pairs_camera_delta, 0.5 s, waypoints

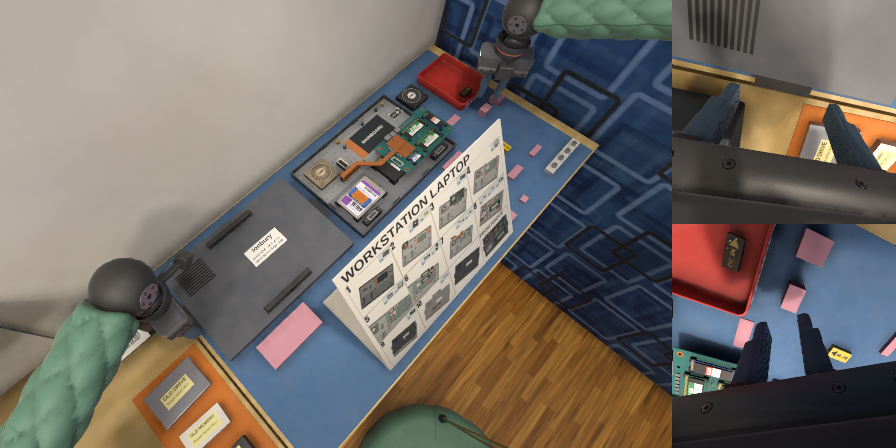R 384 -331 931, 2 42 90, 98 15 -9, 27. L -301 181 725, 2 42 91, 71 63 -31, 80. Base. Camera 793, -2 -42 -90

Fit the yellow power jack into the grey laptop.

R: position x=+26 y=+61 z=-29 rotation rx=-1.0 ry=-13.8 rz=-28.5 | L: position x=+0 y=+0 z=+0 | base forward=+0 left=+0 turn_left=+0.0
